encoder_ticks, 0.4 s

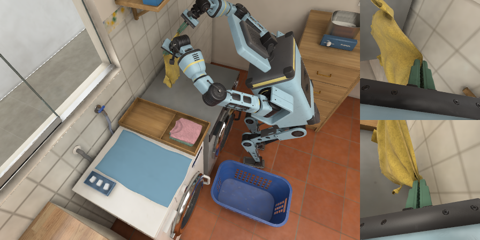R joints 150 28 -81 71 -89 73 -40, 681 -123 1209, 65 35 -68, 75 -17 64, 3. L joints 149 23 -80 63 92 -71 -47, 702 104 1211, 64 -38 -67, 74 11 66, 3. Torso joints 321. Base. Camera 244 1070 2023, 24 -53 -82, -95 -28 -10
3756,2363,1127,2856,1038,2878,1593,3,3741,2310,1139,2769,3092,1235,1512,3,321,0,0,2048

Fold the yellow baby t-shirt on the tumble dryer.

3742,2391,1119,2927,1024,2873,1653,1,3721,2342,1139,2839,3085,1236,1529,0,321,0,0,2048
